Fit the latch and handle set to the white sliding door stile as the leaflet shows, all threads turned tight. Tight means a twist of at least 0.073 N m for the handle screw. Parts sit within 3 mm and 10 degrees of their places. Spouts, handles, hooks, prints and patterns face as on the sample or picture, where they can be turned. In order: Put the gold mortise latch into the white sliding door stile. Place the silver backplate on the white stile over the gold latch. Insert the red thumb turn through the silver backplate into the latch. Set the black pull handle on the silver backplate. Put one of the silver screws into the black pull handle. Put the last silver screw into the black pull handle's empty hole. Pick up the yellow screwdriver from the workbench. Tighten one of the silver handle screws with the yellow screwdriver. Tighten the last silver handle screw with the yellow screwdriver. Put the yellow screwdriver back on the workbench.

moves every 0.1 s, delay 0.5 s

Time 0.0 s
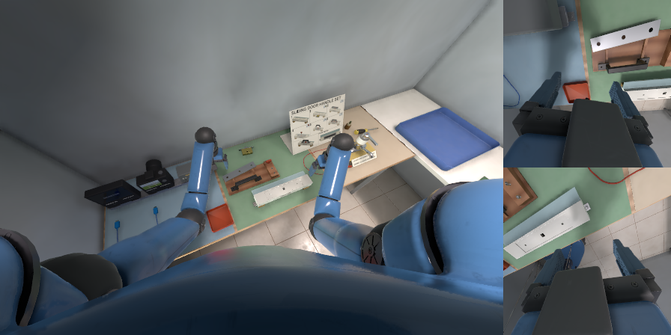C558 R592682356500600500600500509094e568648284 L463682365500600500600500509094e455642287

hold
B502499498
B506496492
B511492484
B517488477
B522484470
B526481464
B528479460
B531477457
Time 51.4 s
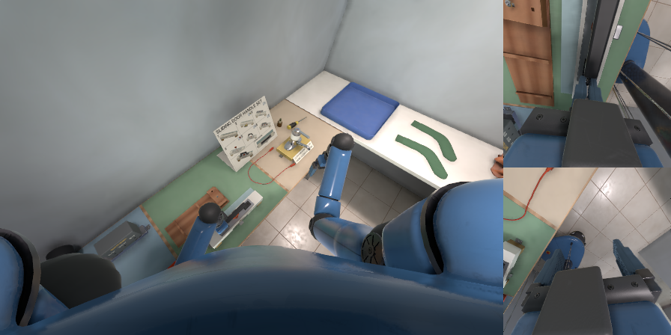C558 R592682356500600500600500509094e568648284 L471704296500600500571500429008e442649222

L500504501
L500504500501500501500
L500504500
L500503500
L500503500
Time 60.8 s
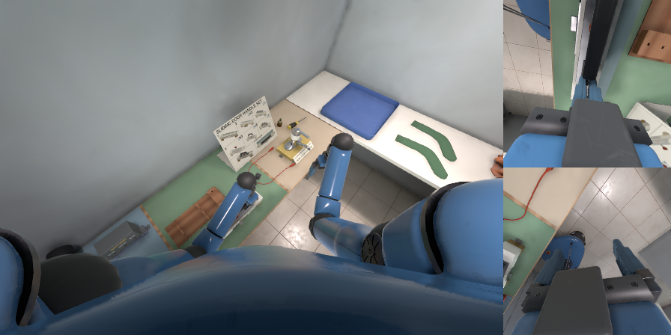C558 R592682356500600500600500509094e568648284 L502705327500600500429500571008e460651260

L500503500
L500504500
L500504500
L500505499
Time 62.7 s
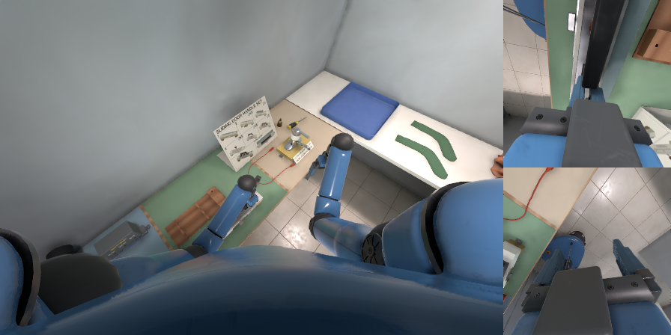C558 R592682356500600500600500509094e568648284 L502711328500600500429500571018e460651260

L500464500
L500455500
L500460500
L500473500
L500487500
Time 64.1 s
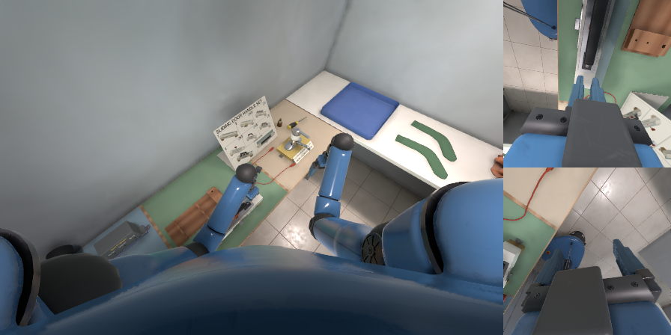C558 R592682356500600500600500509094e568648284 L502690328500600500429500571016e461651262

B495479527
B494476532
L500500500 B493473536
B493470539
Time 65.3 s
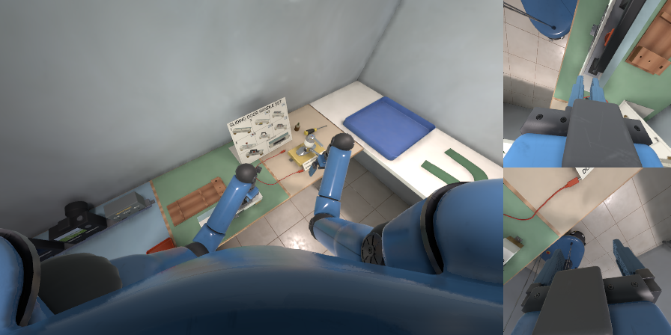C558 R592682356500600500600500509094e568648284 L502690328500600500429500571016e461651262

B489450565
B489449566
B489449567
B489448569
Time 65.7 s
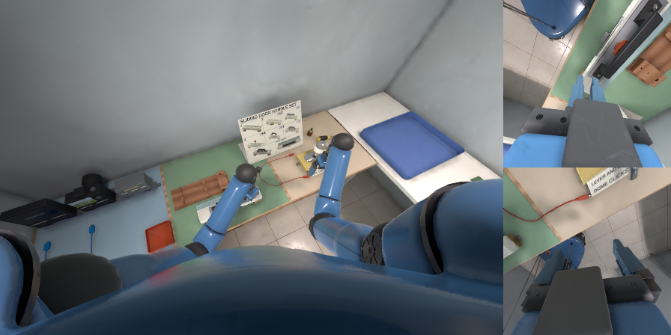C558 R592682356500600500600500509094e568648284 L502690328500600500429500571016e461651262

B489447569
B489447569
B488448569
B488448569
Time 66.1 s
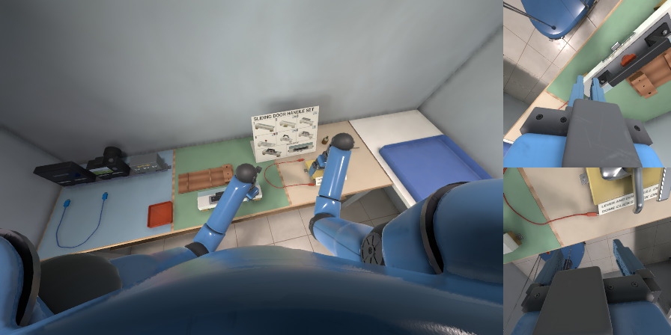C558 R592682356500600500600500509094e568648284 L502690328500600500429500571016e461651262

B489448568
B489449567
B489450566
B489452564
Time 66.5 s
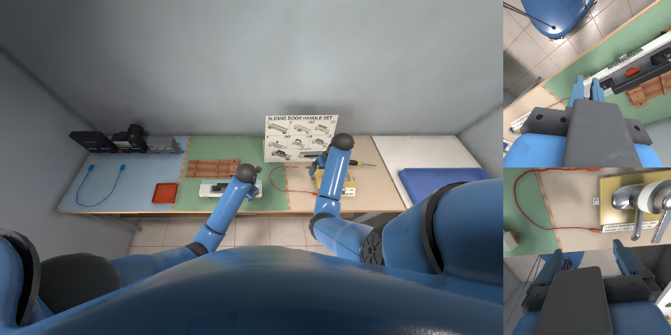C558 R592682356500600500600500509094e569648285 L502690328500600500429500571016e463651260

B490453562
B490455560
B490456557
B490459554
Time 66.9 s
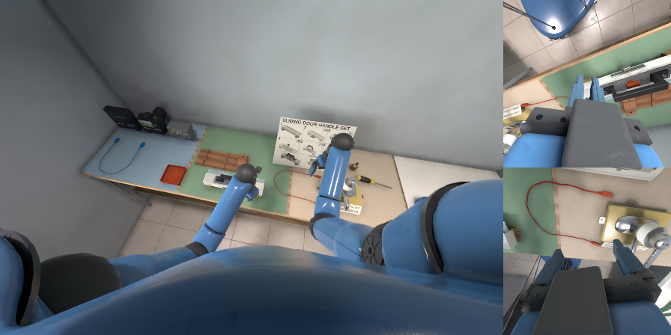C558 R592682356500600500600500509094e568648284 L502690328500600500429500571016e461651262

B491461551
B492464548
B492466545
B492469541
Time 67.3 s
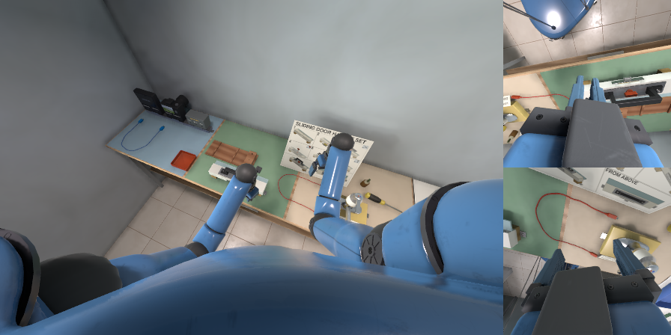C558 R592682356500600500600500509094e569648285 L502690328500600500429500571016e463651261

B493472537
B494475532
B495479528
B495482525
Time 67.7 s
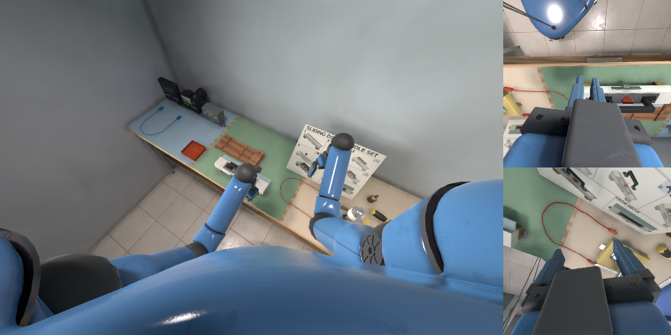C558 R592682356500600500600500509094e568648284 L502690328500600500429500571016e461651262

B496485520
B497488515
B498492511
B498496507
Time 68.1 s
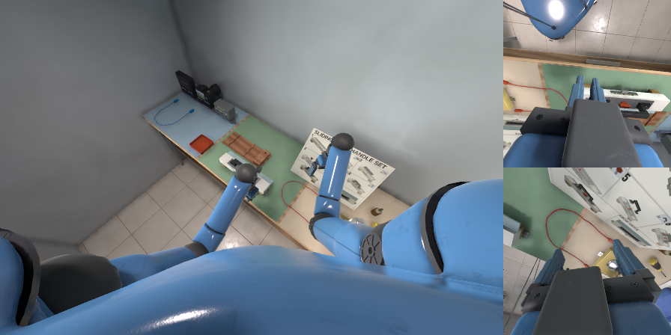C558 R592682356500600500600500509094e568648284 L502690328500600500429500571016e461651262

hold
hold
hold
hold
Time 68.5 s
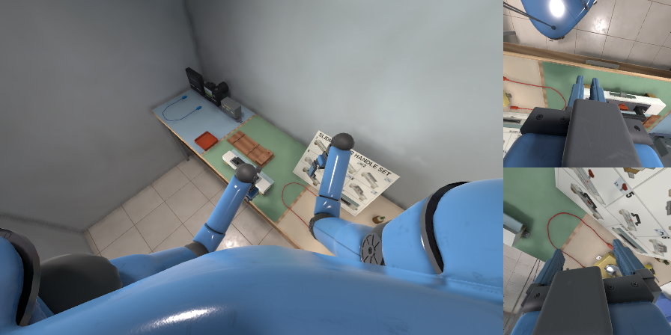C558 R592682356500600500600500509094e568648284 L502690328500600500429500571016e461651262

hold
hold
R506501494500505500460
R513502487500511500460
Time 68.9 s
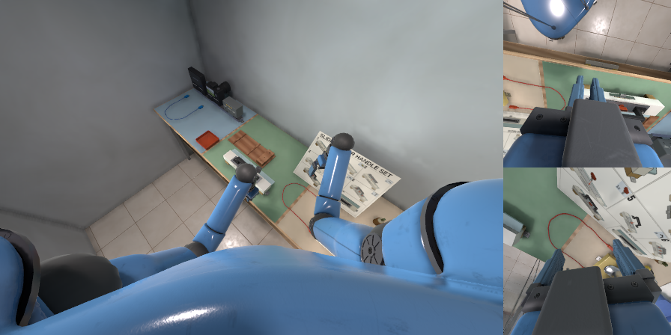C558 R592682356500600500600500509094e568648284 L502690328500600500429500571016e461651262

R524505476500519500460
R534508467500526500500
R541509461500531500462
R543510459500534500500
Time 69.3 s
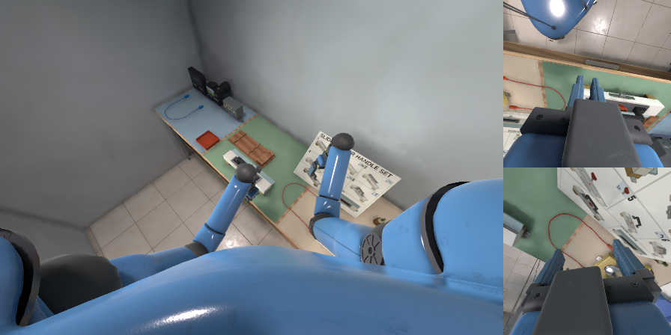C558 R592682356500600500600500509094e568648284 L502690328500600500429500571016e461651262

R544510458500535500500
R544509458499535499500
R543509458499535499500
R544510459500535499500
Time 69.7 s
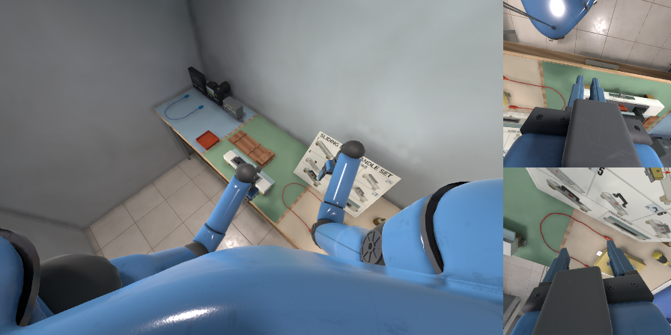C558 R602684346500600500598500482065e569649277 L502690328500600500429500571016e461651262

R544510459500535500500
R544509458499534500500
R545509458499534499500
R545510459499535499500
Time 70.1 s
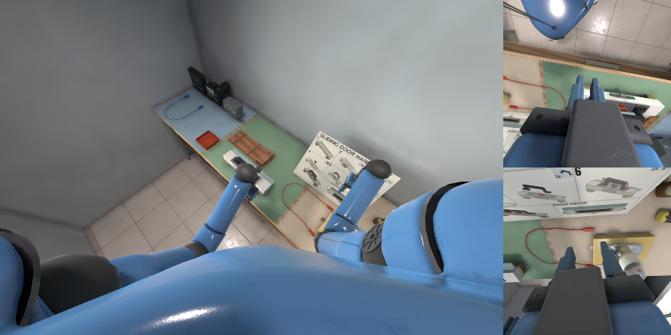C558 R623689325500600500571500430042e571651268 L502690328500600500429500571016e461651262

R544510459499535499500
R544511459500535499500
R543517460500537500500
R540524463499538500500
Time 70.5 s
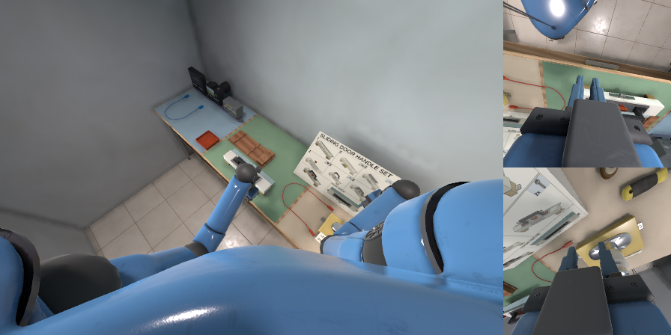C558 R640693309499600500532501405042e575650266 L502690328500600500429500571016e461651262

R533531470499537499500
R524535478500533499500
R514530487500524499500
R507520494499514499500
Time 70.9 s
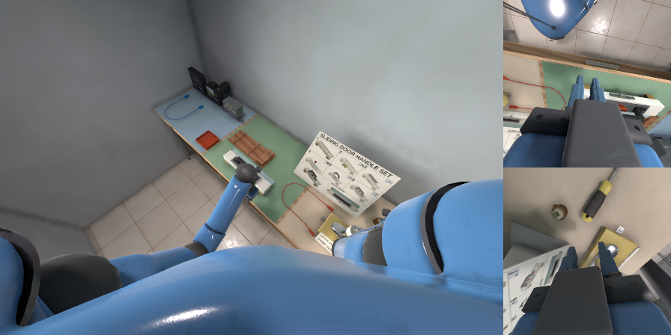C558 R661699289499600501473500404042e588647264 L502690328500600500429500571016e461651262

R503510499499507499500
hold
hold
hold
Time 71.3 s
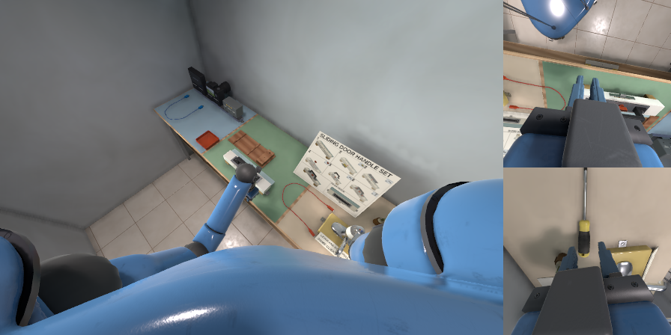C558 R673711277499600501432500427042e595645262 L502690328500600500429500571016e461651262

R503507499500500500500
R505514497501502500500
R505517497
R505518498500501500500
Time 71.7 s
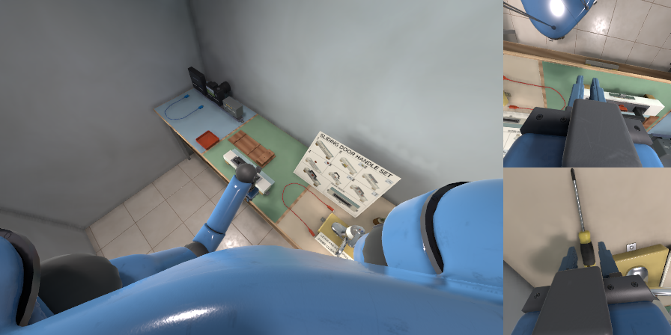C558 R675716276500600500422500437042e597644262 L502690328500600500429500571016e461651262

R502517499
R501515500
R499513500
R499510500
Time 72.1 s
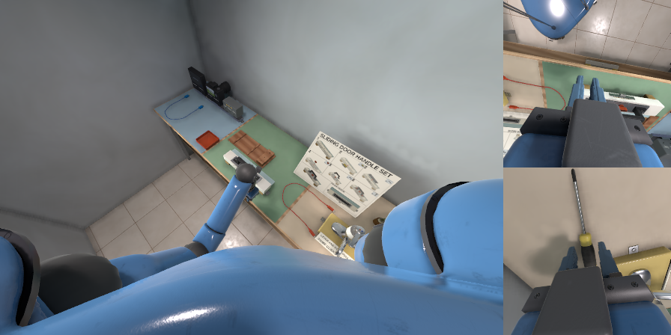C558 R676719275500600500421500438042e599643262 L502690328500600500429500571016e461651262

R500506500
hold
hold
hold
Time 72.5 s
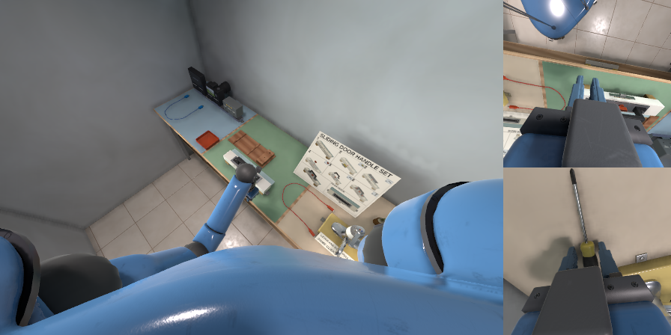C558 R677727275500600500421500439042e603641263 L502690328500600500429500571016e461651262

R499500499500500500475
hold
hold
hold
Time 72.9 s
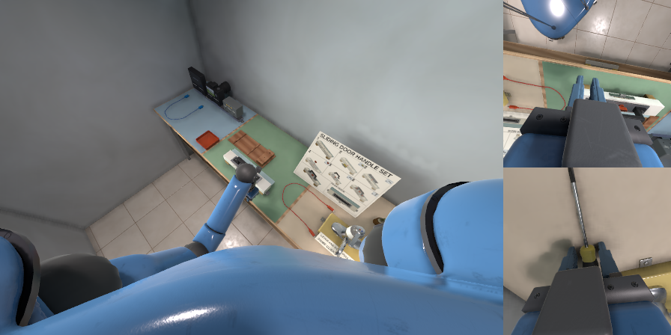C558 R677730275500600500421500439042e605640263 L502690328500600500429500571016e461651262

hold
hold
hold
hold
R500491500 L501499502503506500531
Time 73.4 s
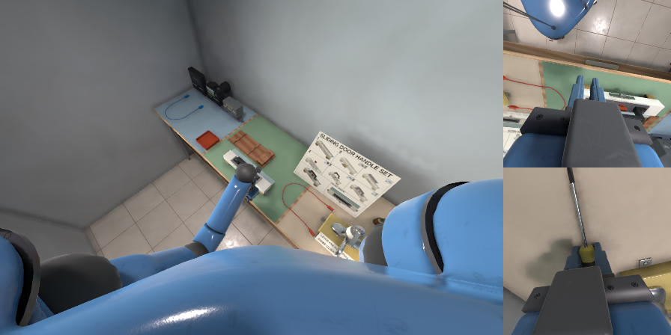C558 R677730274500600500421500439027e604640263 L502690328500600500429500571016e461651262

R500480501 L503499505506515499500
R499464501 L506499509511526500500
R497450502500499500500 L508498513515536501500
R492443506499497501500 L509497516519544504500
R487443510499495501500 L510496517522547507500
R480451516499492502500 L510496517523547512500
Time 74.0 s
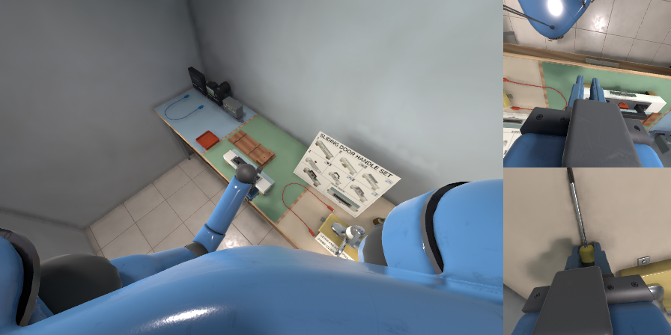C558 R677728274500600500421500439026e603640262 L502690328500600503434498575016e461651261

R473461522498488502500 L511496518523547515500
R464476528498485503500 L511496518524545519500
R458488534498483503500 L511495517525543522500
R454497537498481504500 L511494517525541525500
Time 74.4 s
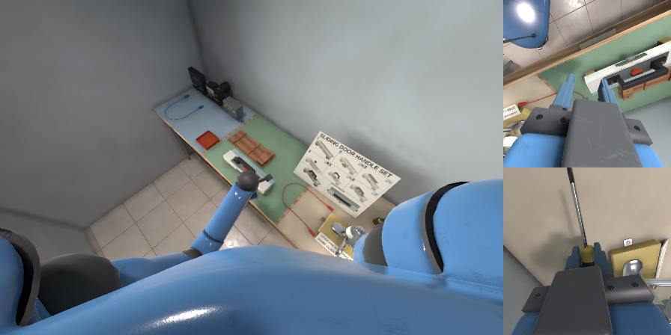C558 R675706277500600500423500437026e597644262 L506689334504597526486475596047e459652257

R451501539498479504500 L510494517526538528500
R450502540498479504500 L511494516526535531500
R450502540499479504500 L511494515526532533500
R451503540500479503500 L510494514525528532500
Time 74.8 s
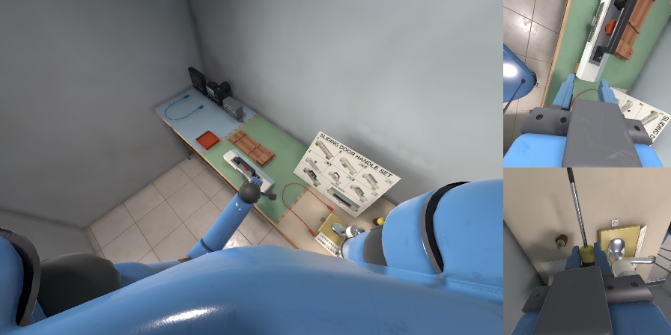C558 R662692287498600497436496423026e589647264 L511687342510584554556450567047e455652251

R451503540501479502500 L508494512522522529500
R451503540502479503500 L506496508516515522500
R451502541502480503500 L504497505511509514500
R450502541502480504500 L501498502505504507500
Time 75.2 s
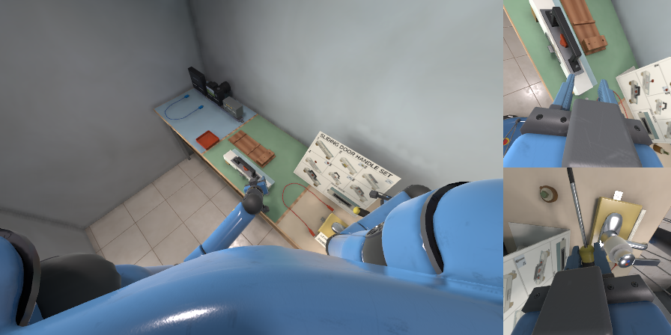C558 R641691304495600492463491408026e579650267 L516684349514563576596472505047e453653247

R450503541501479505500
R450503541501479506500 L500500500
R450502541501480506500
R450502540499480507500
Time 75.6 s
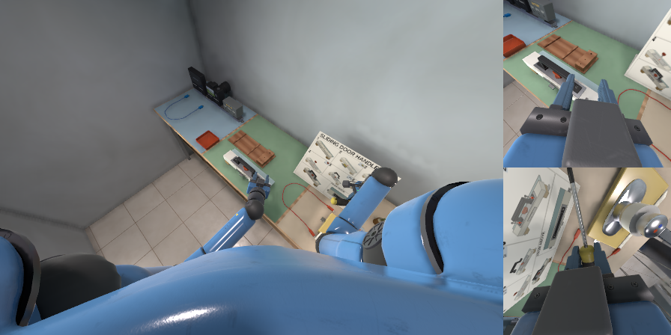C558 R620693322494599492494491401026e571651268 L519682354518545588596513474047e452653247

R450502540498479508500
R449501539497479508500
R449501539495479508500
R450501540496480508500
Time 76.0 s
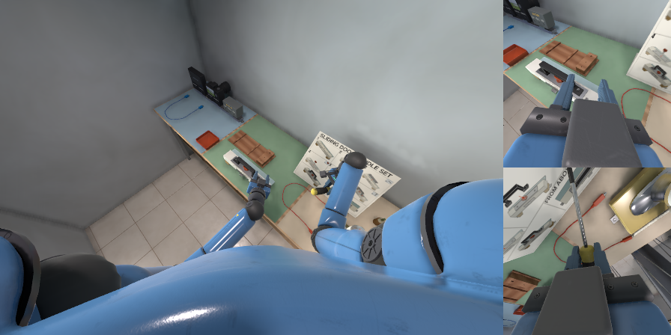C558 R598694339490599490525493403026e569650274 L520682354518543588594518472047e452653247

R450501540499480508500
R449502539501480508500
R448501538502480509500
R446501532503479509500
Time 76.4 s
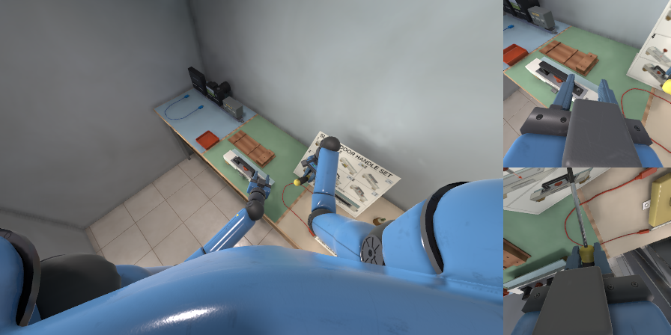C558 R577694356484597482554493416026e567646287 L520682354518543588594517472047e452653247

R445501524503479509500
R447500509502480509500
R453499497502482509500
R466500490502487507500
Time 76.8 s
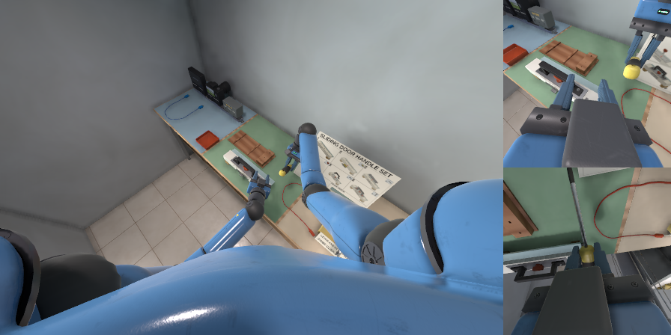C558 R555695373480594474577499436026e563637306 L520682354518543588594517472047e452653246

R479499489501493504500
R490499492500497502500
R497500497500499501500
R500500500
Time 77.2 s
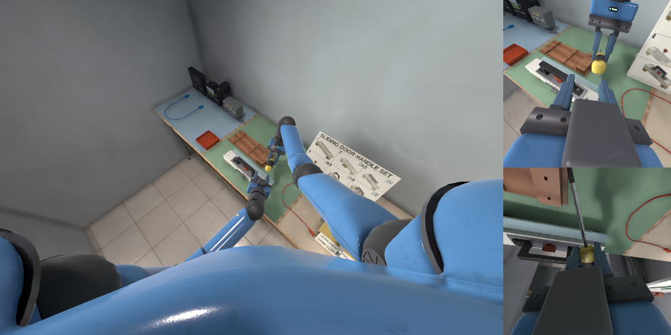C558 R532696381476592470592512463026e554625320 L520682354518543588594517472047e452653246

hold
hold
hold
L499500499
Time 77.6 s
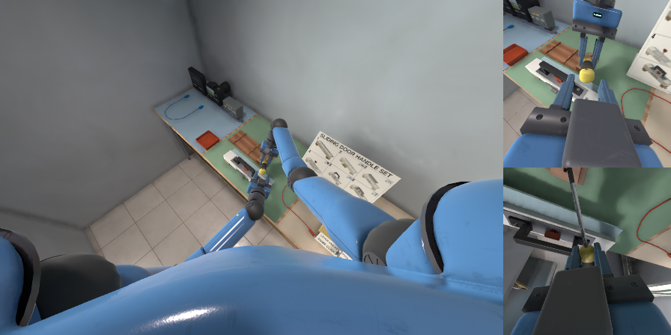C558 R524696378474591469595517473026e550627318 L520682354518543588594517472047e452653247

hold
L499500500
hold
hold
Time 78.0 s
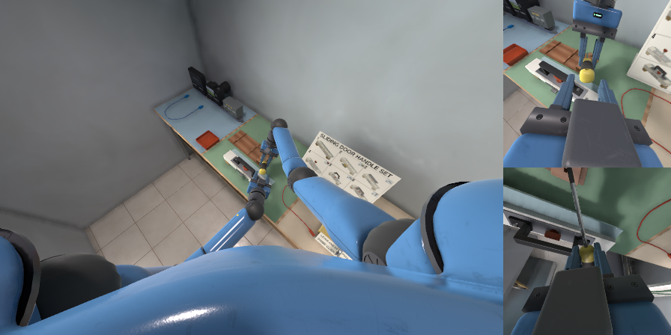C558 R524696377474591469595518473026e550627318 L520682354518543588594517472047e452653246

hold
L502503507
L504507516
L505509521
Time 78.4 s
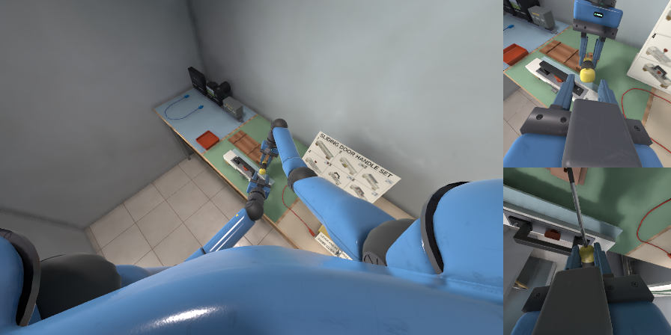C558 R524696377474591469595518473026e550627318 L519682354518543588594517472047e452653246

L505511523
L505511524
L505511522
L504509519
L503507515
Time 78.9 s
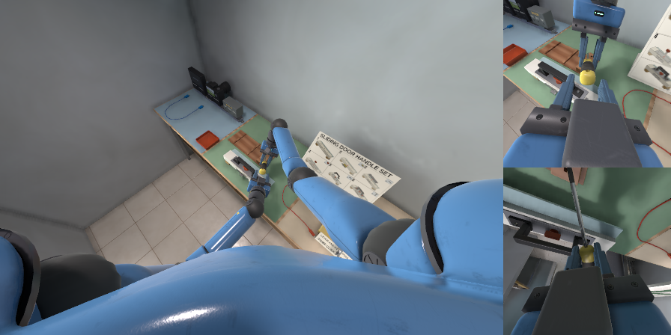C558 R524696378474591469595518473026e550627318 L520684359518543588594517472047e456652250

L501504509
hold
L500500499
hold
